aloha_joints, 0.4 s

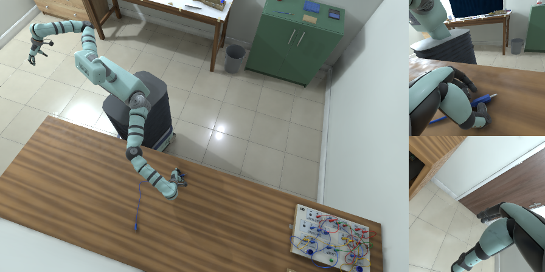R joints -66 55 99 122 133 -83 11, 244 -551 188, -1 -15 -99, 100 -1 -1, 81, tips 13 -10 103, 18 89 104, 3 90 105. L joints 93 49 122 58 -2 128 -61, 272 654 5, -51 27 -82, 47 88 0, 14, tips 14 -21 90, 14 -58 92, 5 -36 62. Torso joints 114. Base. Camera 608 939 1384, -41 -21 -89, -57 82 7
[1.626, 0.858, 2.131, 1.011, -0.029, 2.242, -1.061, 0.17, 0.014, -0.021, 0.090, 0.014, -0.058, 0.092, 0.005, -0.036, 0.062, -1.158, 0.958, 1.735, 2.125, 2.316, -1.457, 0.191, 1.00, 0.013, -0.010, 0.103, 0.018, 0.089, 0.104, 0.003, 0.090, 0.105, 0.114, 0.000, 0.000, 0.000]

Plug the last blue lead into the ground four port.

[1.602, 0.860, 2.139, 1.002, -0.003, 2.228, -1.053, 0.17, 0.014, -0.020, 0.091, 0.013, -0.058, 0.092, 0.005, -0.036, 0.062, -1.159, 0.958, 1.736, 2.126, 2.316, -1.457, 0.192, 1.00, 0.013, -0.010, 0.103, 0.018, 0.089, 0.104, 0.003, 0.090, 0.105, 0.114, 0.000, 0.000, 0.000]
